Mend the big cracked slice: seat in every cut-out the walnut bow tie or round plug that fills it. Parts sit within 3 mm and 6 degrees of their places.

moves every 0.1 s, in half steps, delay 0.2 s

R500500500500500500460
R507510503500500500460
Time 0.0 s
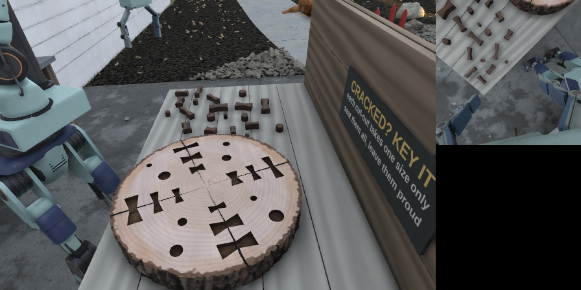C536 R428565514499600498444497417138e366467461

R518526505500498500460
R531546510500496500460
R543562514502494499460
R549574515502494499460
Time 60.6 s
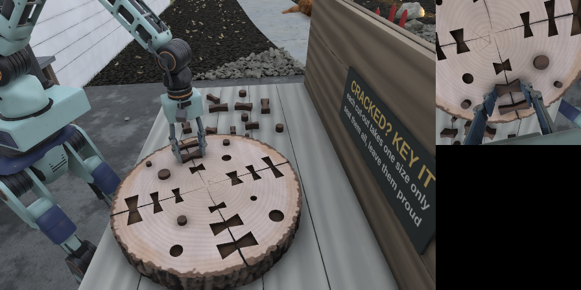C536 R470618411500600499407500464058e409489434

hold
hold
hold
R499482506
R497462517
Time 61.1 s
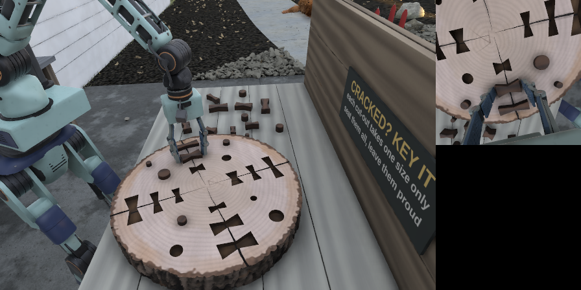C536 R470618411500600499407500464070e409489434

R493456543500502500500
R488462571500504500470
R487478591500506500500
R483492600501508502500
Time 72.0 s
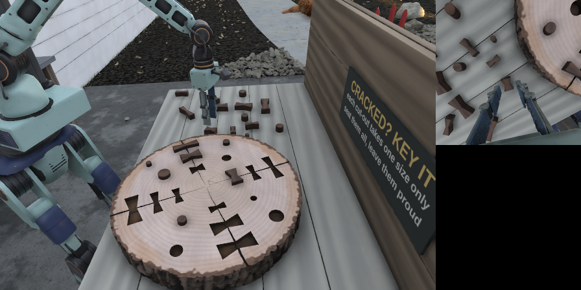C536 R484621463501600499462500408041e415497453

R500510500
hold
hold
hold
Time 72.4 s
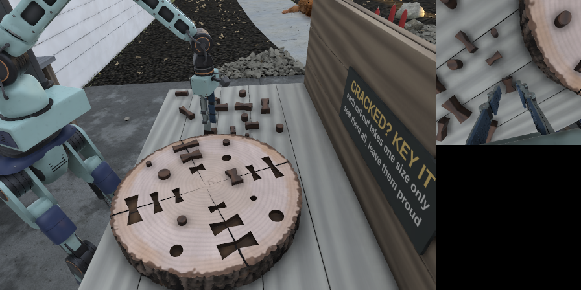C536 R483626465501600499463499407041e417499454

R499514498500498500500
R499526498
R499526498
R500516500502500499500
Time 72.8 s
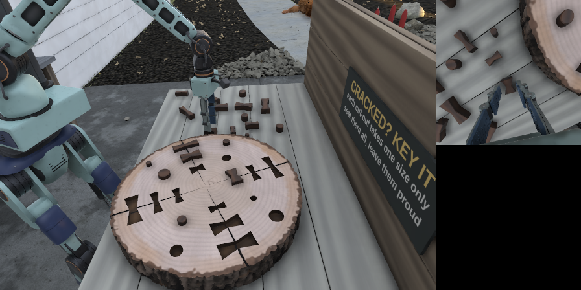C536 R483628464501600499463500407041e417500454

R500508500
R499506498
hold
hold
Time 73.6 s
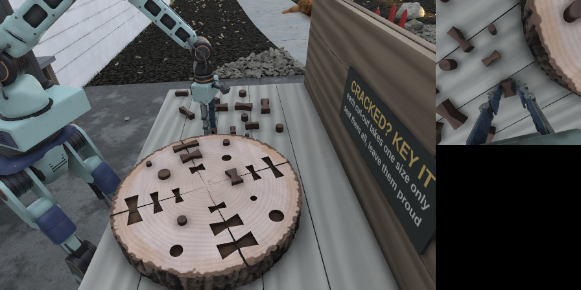C536 R483631464501600500463500407036e419502454

hold
hold
hold
hold
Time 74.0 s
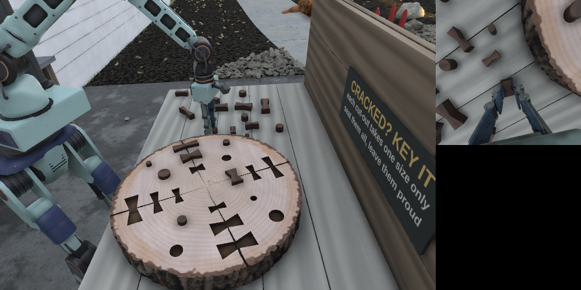C536 R483631464501600500463500407024e419502454

R499480498
R498456494500498500500
R498432482500494500500
R495424467501488502500
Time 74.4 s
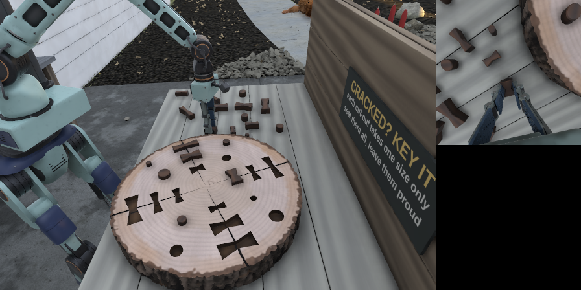C536 R483629464501600500464500407024e418501454

R489424445499482503500
R486430425498478501500
R482446413500474500500
R483458403501470502500
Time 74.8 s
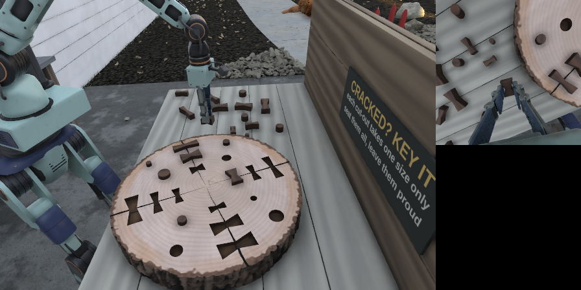C536 R481612455501600500474500403024e412492448

R483472396501468502500
R483484396500466500500
R482494394500466500500
R485502395500466500500
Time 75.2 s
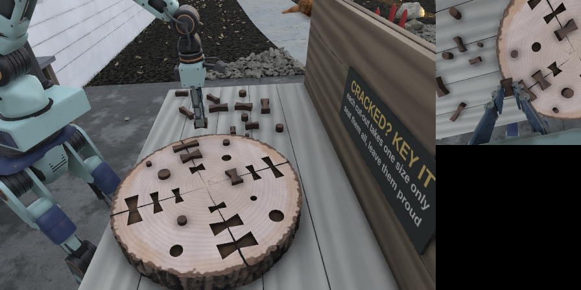C536 R477604433501600500497501400024e405485436

R486512394498466501500
R490520399497468499500
R494528420499474498500
R499532441500480500500
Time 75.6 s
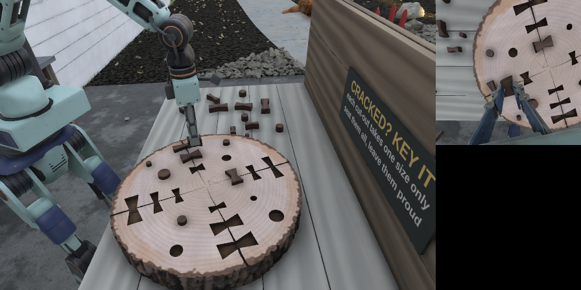C536 R474605410500600500522500403024e403485423

R503528464500488500500
R506522484499494498500
R504512495
R503506498
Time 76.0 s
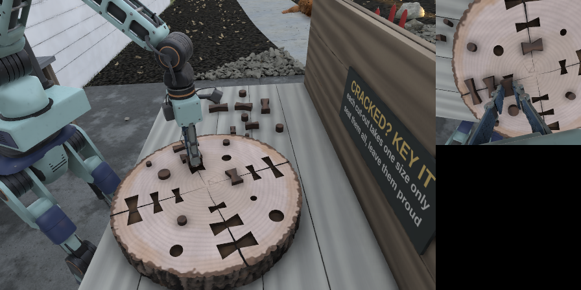C536 R473611399500600501535501406024e404489415

hold
hold
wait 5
R502506499501500502500
R504512499
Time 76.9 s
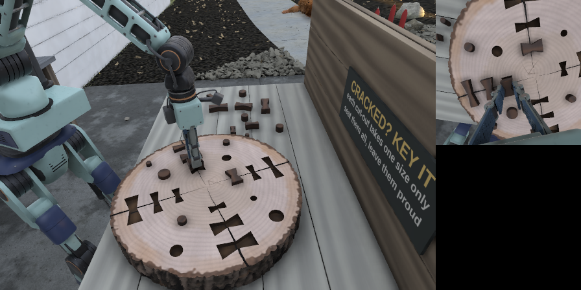C536 R474613398501600500535500406024e405491415

R504512499
R501510502
R500512500
R500518500
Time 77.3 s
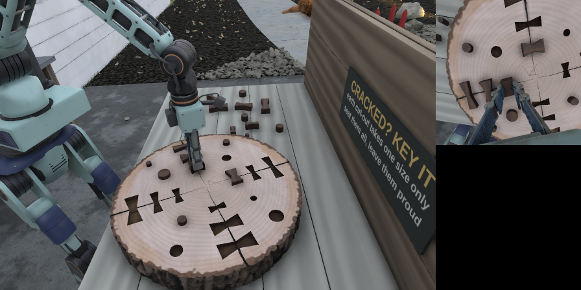C536 R475615398500600501535500406024e407492414

R500520500
R500518500
R500506500
R500504500
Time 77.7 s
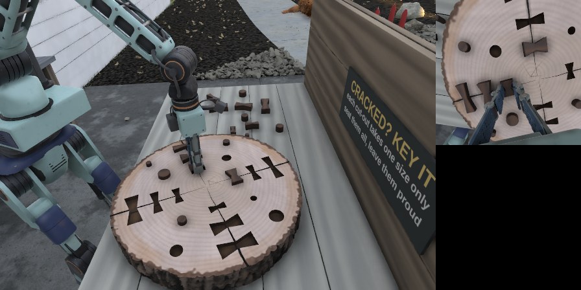C536 R475618398500600500535500406024e408494414

R500502500500500500500
hold
hold
R500502500500500500511
hold
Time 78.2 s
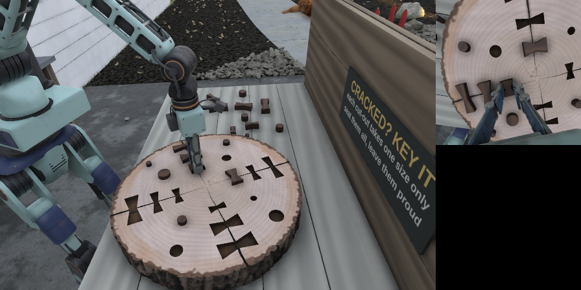C536 R475618398500600500536500407024e408494414

hold
hold
hold
hold
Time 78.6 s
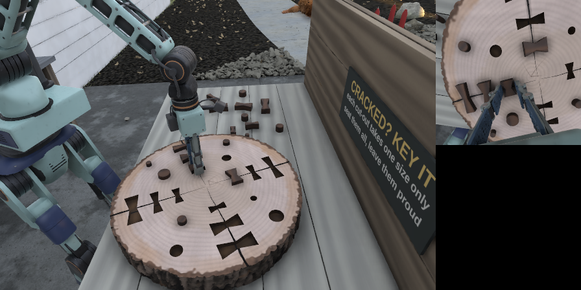C536 R474618398500600500536500407035e408494414

R499484506
R497464517500502500500
R494454541500504500500
R489456566500506500496
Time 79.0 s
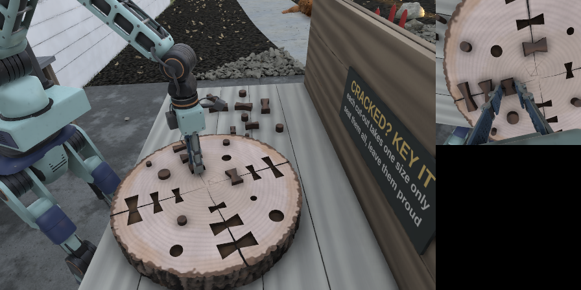C536 R474616399500600500535500406035e407493414

R486464584500508500500
R484472598501510502500
R480482603501510502500
R480488603500510500500
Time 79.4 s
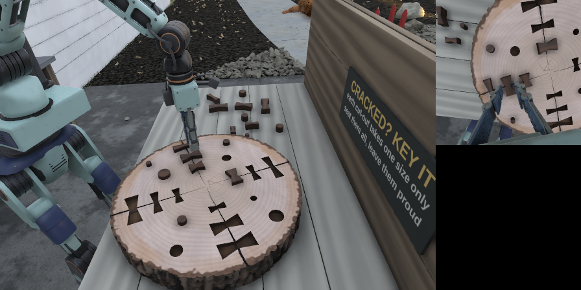C536 R472607414501600500530499405031e403485422

R481492604500510500500
R483496603501510502500
R483500603501510502500
R480502603500508500500
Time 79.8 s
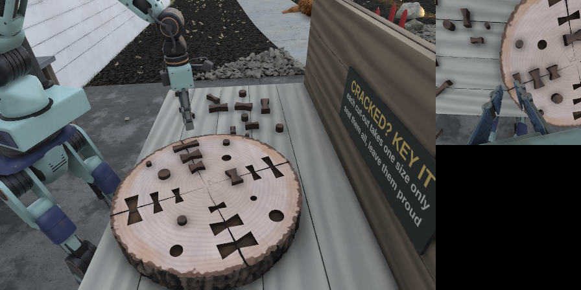C536 R468605436501600500523499403031e399480433

R480504600500508500500
R482506602501510502500
R483508603501510502500
R483510600502510499500
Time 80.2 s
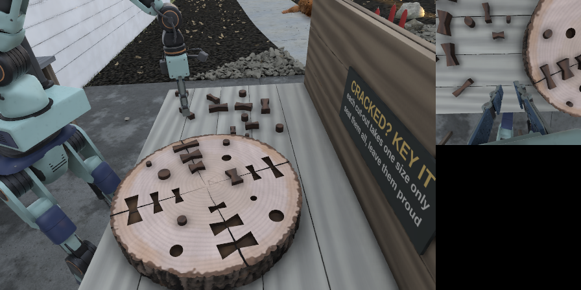C536 R464605459501600499516499401031e398479443

R483510603502510499500
R482512602500510500500
R482514602500510500500
R482514602502510499500
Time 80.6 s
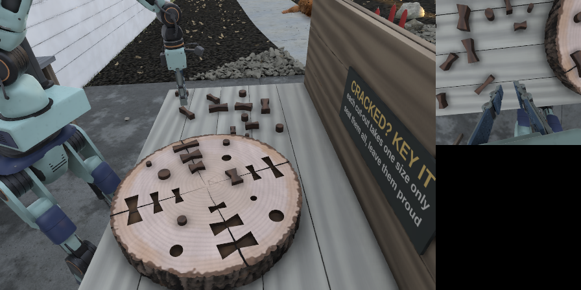C536 R461607479501600500509500400031e398480454

R482514602502510499500
R483516603500510500500
R482520602500508500500
R482520599502508499500
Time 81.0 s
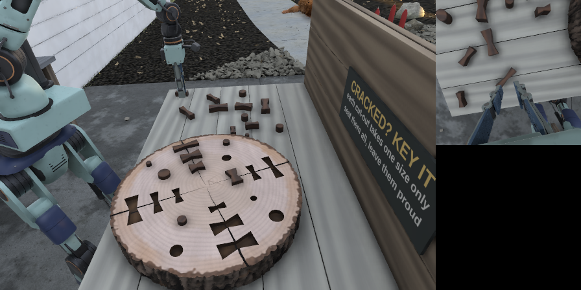C536 R456611504501600499500499400031e399484466

R482522599502510499500
R482524599500510500500
R482528602501510502500
R483528596502508499500
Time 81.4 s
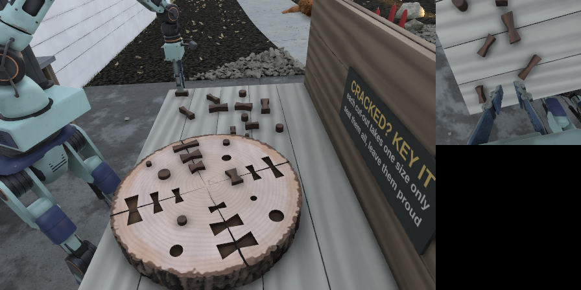C536 R452615526501600499493499400031e400491479

R486528579502508499500
R489528566502506499500
R493526543502504499500
R496522527
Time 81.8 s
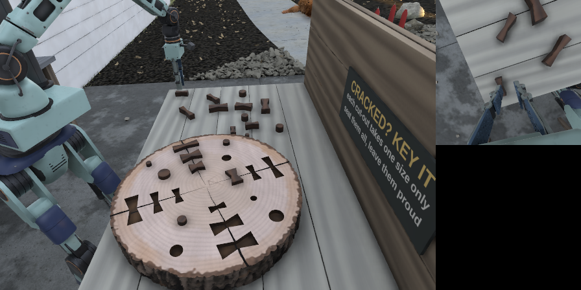C536 R449621546501600499487499401031e400501492

R498514511
R499508503
R500504500
hold
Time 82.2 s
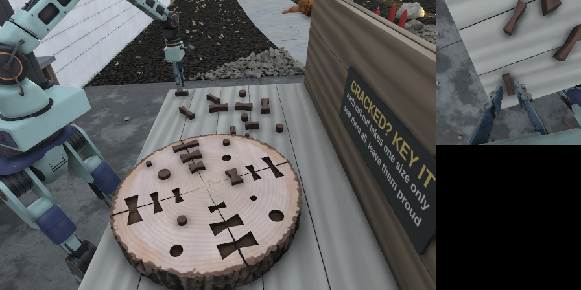C536 R448626551501600499485499401031e400506497

hold
hold
R500514500500502500500
R500526500
R500528500
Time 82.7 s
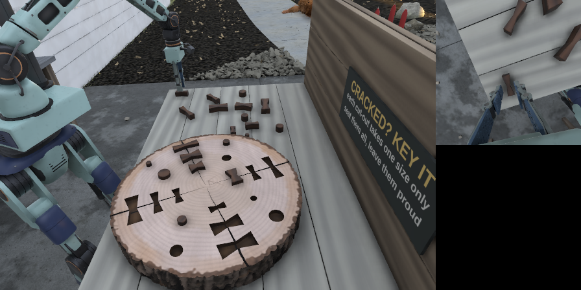C536 R448626551501600500486500401031e400507497

R500518500
R500508500
R500504500
hold
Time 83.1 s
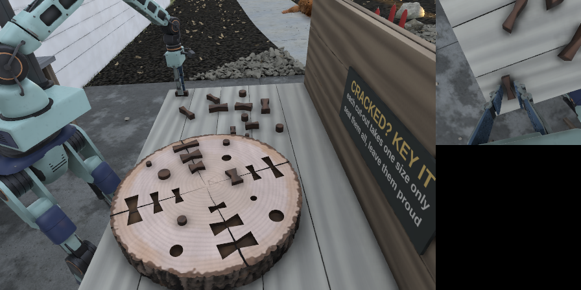C536 R448631551501600500485500401031e401509498

R500502500501500502469
hold
R500500500500500500500
hold
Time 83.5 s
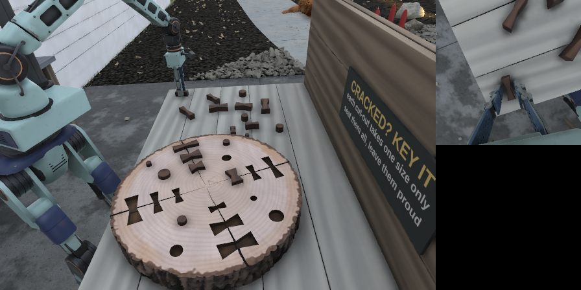C536 R448631551501600500485500401031e402510498

R500500500
hold
hold
hold
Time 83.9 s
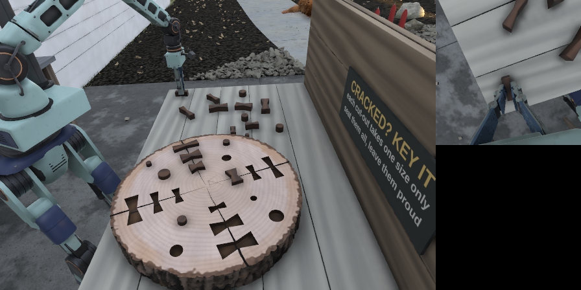C536 R448631551501600500485500401014e401510498

R499484488500502500500
R499468474500506500500
R500458450500512500500
R497462427500516500500
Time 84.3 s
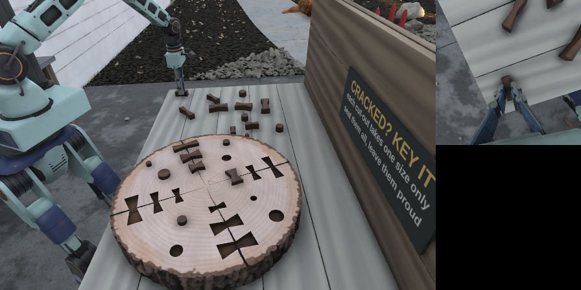C536 R448631550501600500484500401014e401509497

R497466410498520501500
R497470399498522501500
R497474399499524503500
R496478394499524503500
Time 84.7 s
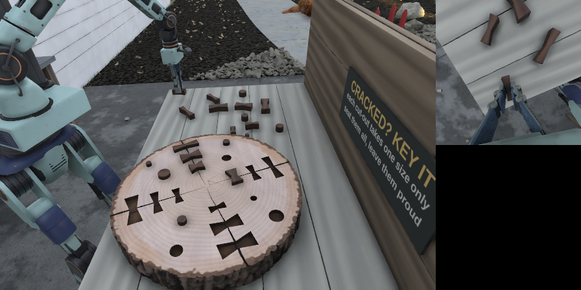C536 R448622535501600500473500404014e398496488

R496480394498524501500
R497482396498524501500
R498484397498522501500
R498486393498524501500
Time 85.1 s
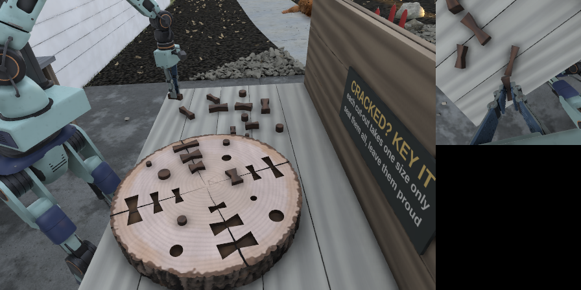C536 R447617512501600500456501410014e395486476

R496486397498524501500
R496486394500524500500
R497488396500522500500
R496490394498522501500
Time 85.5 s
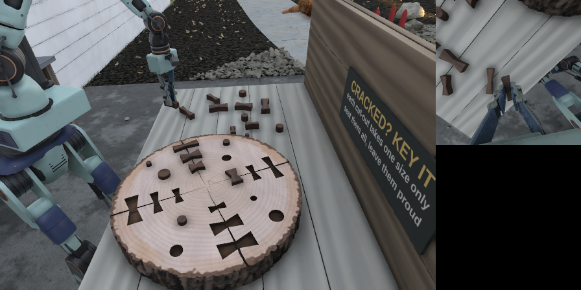C536 R446614489500600500440500420014e392479465

R496490394498524501500
R498490393498524501500
R498490393498524501500
R496490394498524501500
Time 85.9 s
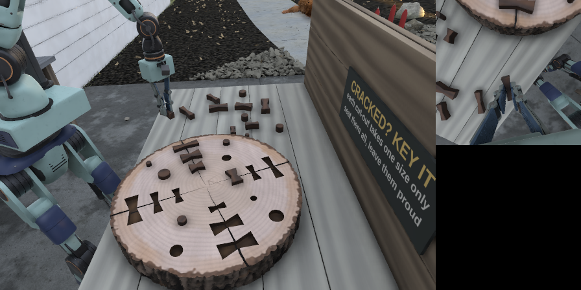C536 R445612466500600500427501431014e389475455

R497492396498522501500
R498492393499522498500
R497492396499524498500
R495492392498524501500
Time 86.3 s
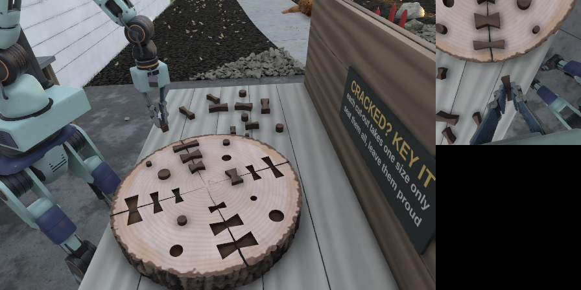C536 R444610446500600500417500444014e388473446

R498494393498522501500
R498494393498522501500
R497492396500522500500
R497494396499522498500
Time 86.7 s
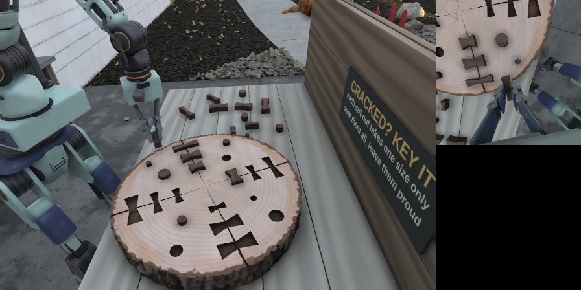C536 R443608419500600500408500461014e388473438

R496496394497522499500
R497494396498522501500
R498494393498524501500
R498496393499522498500
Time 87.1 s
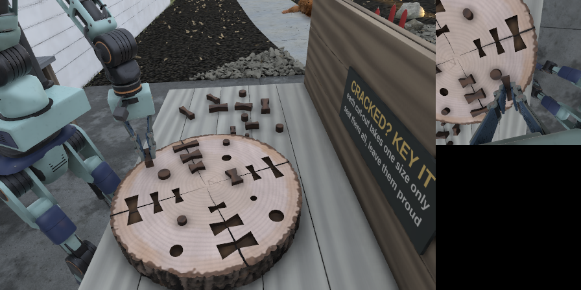C536 R442606396500600500403500477014e390475430

R498496393499520498500
R497496399500520500500
R496498408498518501500
R497498420497514499500
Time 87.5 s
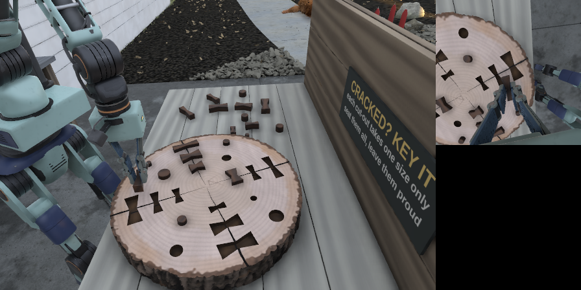C536 R442605372500600500400500494014e394479420

R499498445497508499500
R500498464
R499500481
hold
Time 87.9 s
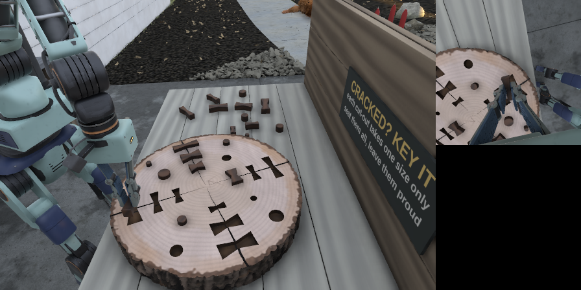C536 R441605355499600500400499504014e397484412

hold
R501500502500502500500
hold
hold
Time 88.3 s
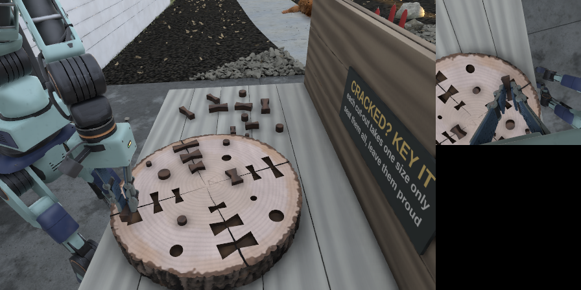C536 R441605353499600499400500505014e397485411

B501500501
B508501509
B520503523
B535506538
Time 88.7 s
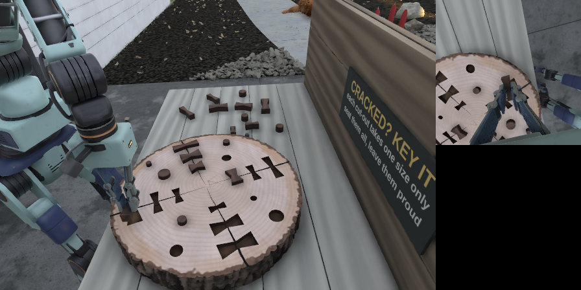C536 R442605353500600499400500505014e398485411

B547509551
B554511560
B557511564
B556511563
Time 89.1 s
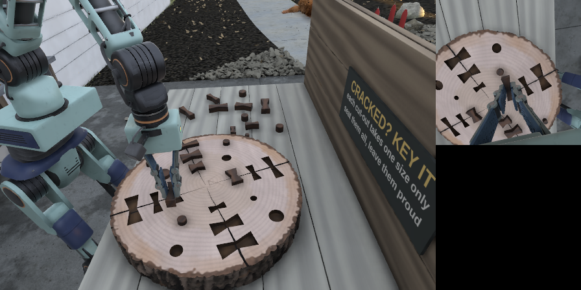C536 R469605363500600499400500492014e414485414

B552510558
B543508548
B530505534
B516503519
